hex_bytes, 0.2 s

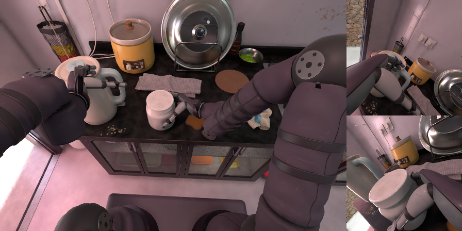R -47 600 459, -88 46 -11, -13 0 99, 114, tips 15 -30 134, 21 109 140, 4 109 140, -12 110 136, -27 102 122. L -205 390 431, 47 47 74, 84 0 -54, 114, tips 15 24 137, 21 -109 141, 4 -109 141, -13 -110 136, -28 -111 118. Camera 1466, 0 81 59, 100 0 0

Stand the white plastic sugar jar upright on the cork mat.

8008008008008008000007FF82A8168007DA8018008187FF8017E17FE8027EB7FE800800800800800800000800800800800800800800800800800800800800800800
